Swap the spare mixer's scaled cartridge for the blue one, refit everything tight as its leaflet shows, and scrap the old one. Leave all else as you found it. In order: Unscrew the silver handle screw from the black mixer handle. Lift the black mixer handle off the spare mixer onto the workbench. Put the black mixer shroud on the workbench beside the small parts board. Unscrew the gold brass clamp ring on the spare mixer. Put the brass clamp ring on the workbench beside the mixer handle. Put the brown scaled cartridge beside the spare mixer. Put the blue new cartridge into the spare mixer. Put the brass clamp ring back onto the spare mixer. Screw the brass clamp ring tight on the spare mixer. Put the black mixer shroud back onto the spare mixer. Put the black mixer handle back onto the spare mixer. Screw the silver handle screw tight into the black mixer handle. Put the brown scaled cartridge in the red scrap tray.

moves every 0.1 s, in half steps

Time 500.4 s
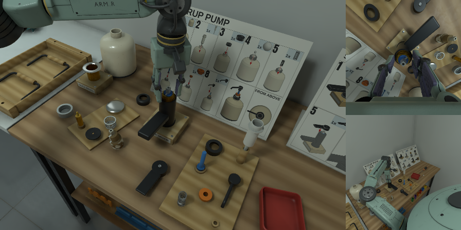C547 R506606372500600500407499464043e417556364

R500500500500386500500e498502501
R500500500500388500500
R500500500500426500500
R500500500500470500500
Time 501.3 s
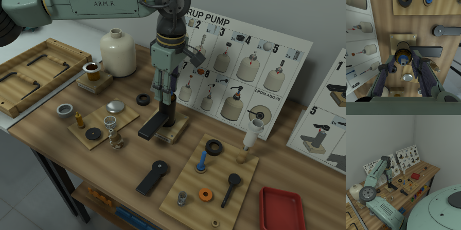C547 R506606372500600499450499414040e416555364

R500500500500500500460
hold
hold
hold
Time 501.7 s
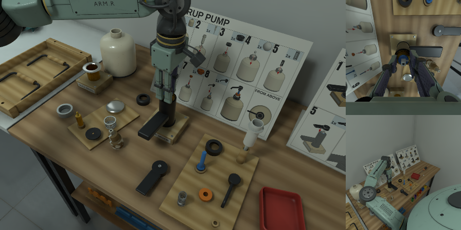C547 R506606372500600499450499414029e416555364

hold
R500500500500504500500
R500498500500540500500
R500498500500584500500
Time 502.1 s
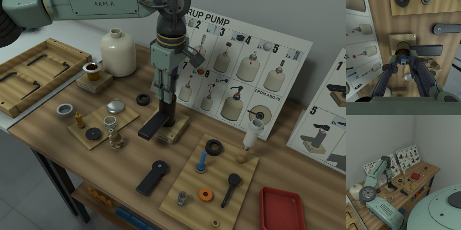C547 R506606372500600499440499420029e416556364

R500498500500610500500e502520507
R500498500500614500500
R500498500500616500500e502518507
R500498500500616500500
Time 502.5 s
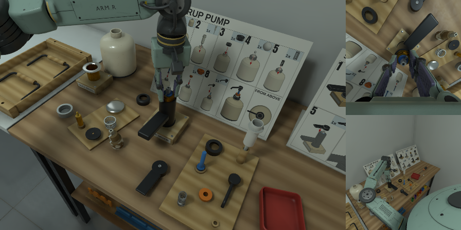C547 R506606372499600500400499492029e417561366

R500498500500614500500e503516505
R500498500500616500500
R500498500500614500500e501514504
R500498500500616500500
